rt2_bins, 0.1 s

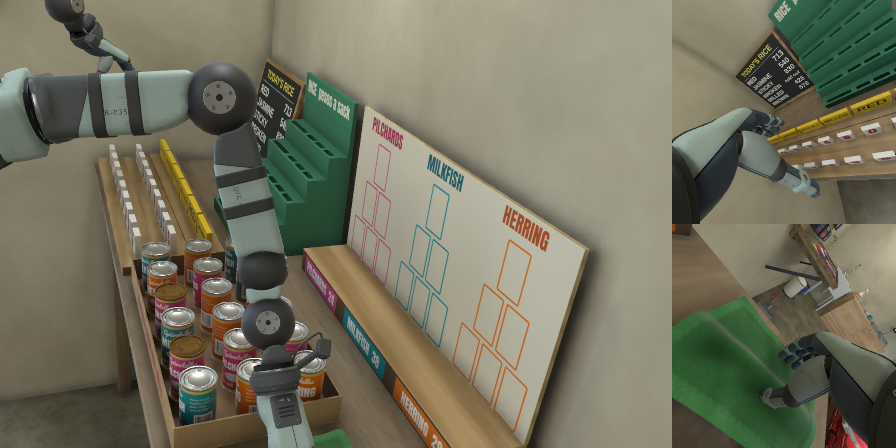R 225 -633 24, 0 0 -100, -49 -87 0, 48, tips 13 9 104, 18 69 105, 3 72 105, -10 71 102. L 539 176 307, 0 0 -100, -100 0 0, 81, tips 13 10 103, 18 -89 104, 3 -89 105, -11 -90 102. Base. Camera -260 -990 669, 75 52 -42, 61 -79 11

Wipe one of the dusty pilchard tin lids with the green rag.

0 128 128 126 127 128 128 129 128 129 128 128 127 128 128 127 128 128 127 128 128 128 128 128 128 128 0 128 128 128 128 128 128 128 128 128 128 128 128 128 128 128
